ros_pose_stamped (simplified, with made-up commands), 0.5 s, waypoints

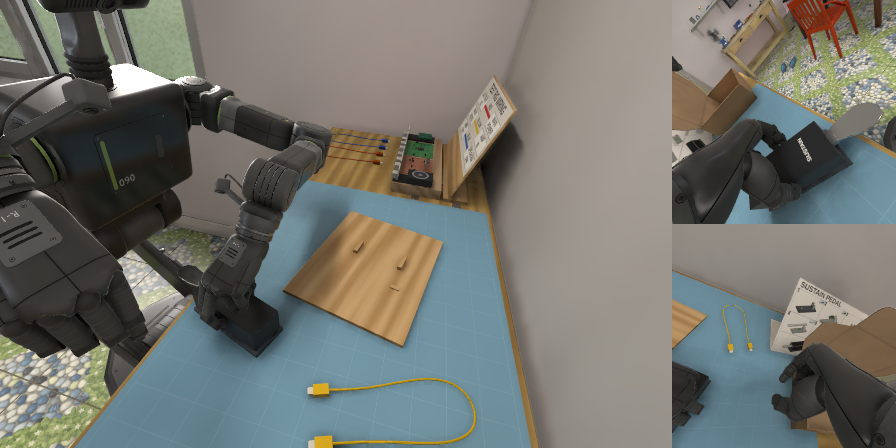R 475 -303 226, 1 10 -99, 98 -22 -2, 9, tips 15 30 124, 15 64 125, 6 43 74, -10 40 66, -21 39 59. L 440 -142 45, 3 -1 -100, 16 99 0, 51, tips 15 -11 125, 23 -77 125, 5 -77 126, -10 -43 56, -22 -42 51. Base. Camera 725 -391 495, -30 73 -61, 91 42 5
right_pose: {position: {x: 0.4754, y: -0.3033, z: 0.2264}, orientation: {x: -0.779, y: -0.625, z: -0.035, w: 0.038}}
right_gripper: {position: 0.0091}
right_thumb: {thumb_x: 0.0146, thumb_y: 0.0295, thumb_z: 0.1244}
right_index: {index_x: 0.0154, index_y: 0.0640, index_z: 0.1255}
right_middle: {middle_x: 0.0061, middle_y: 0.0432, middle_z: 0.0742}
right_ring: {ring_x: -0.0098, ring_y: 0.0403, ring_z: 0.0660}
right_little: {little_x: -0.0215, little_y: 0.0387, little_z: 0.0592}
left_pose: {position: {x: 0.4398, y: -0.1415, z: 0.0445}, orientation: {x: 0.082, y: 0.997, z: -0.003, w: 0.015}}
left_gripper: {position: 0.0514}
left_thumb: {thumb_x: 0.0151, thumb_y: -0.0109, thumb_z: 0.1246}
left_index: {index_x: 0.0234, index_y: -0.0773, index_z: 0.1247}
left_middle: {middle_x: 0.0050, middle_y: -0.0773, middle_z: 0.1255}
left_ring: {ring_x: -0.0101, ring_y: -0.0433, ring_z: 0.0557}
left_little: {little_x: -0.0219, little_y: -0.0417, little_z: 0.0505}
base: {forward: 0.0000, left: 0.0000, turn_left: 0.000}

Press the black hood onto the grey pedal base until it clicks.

right_pose: {position: {x: 0.4764, y: -0.3038, z: 0.2260}, orientation: {x: -0.775, y: -0.629, z: -0.036, w: 0.035}}
right_gripper: {position: 0.0089}
right_thumb: {thumb_x: 0.0144, thumb_y: 0.0302, thumb_z: 0.1244}
right_index: {index_x: 0.0149, index_y: 0.0631, index_z: 0.1256}
right_middle: {middle_x: 0.0058, middle_y: 0.0439, middle_z: 0.0737}
right_ring: {ring_x: -0.0098, ring_y: 0.0404, ring_z: 0.0662}
right_little: {little_x: -0.0212, little_y: 0.0385, little_z: 0.0587}
left_pose: {position: {x: 0.4402, y: -0.1400, z: 0.0204}, orientation: {x: 0.080, y: 0.997, z: -0.004, w: 0.012}}
left_gripper: {position: 0.0368}
left_thumb: {thumb_x: 0.0195, thumb_y: -0.0554, thumb_z: 0.1117}
left_index: {index_x: 0.0214, index_y: -0.0553, index_z: 0.1207}
left_middle: {middle_x: 0.0054, middle_y: -0.0556, middle_z: 0.1188}
left_ring: {ring_x: -0.0102, ring_y: -0.0436, ring_z: 0.0555}
left_little: {little_x: -0.0215, little_y: -0.0417, little_z: 0.0505}
base: {forward: -0.0003, left: -0.0008, turn_left: 0.000}
